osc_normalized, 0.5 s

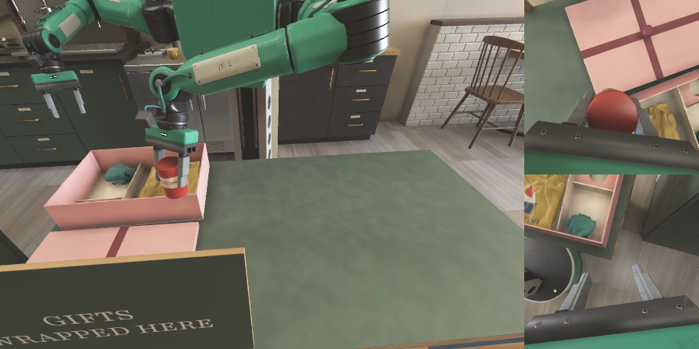R 359 -495 218, 30 22 -93, 66 -75 3, 65. L 584 -11 183, 36 -8 -93, -22 -98 0, 55. Base. Camera 985 304 541, -77 -18 -61, -21 98 -2

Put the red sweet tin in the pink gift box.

[0.000, 0.000, 0.000, 0.000, 0.000, 0.000, -0.18, -0.027, -0.539, 0.001, 0.006, -0.004, -0.106, 0.18, 0.000, 0.000, 0.000]
